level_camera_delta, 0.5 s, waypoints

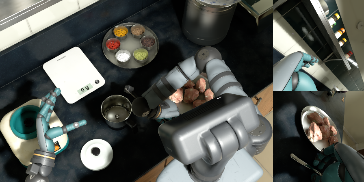R 117 1276 602, 9 99 -12, 81 0 59, 17, tips 15 31 124, 24 62 125, 6 63 125, -10 40 66, -21 39 60. L -181 952 485, 75 -14 64, 65 23 -72, 96, tips 15 12 123, 21 -106 124, 4 -106 125, -13 -107 122, -28 -104 102. Camera 2132, 1 87 49, 100 -1 0

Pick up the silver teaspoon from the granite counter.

R500500500500500500491t500504500i500494501m500495500r500500500l500500500 L500500501
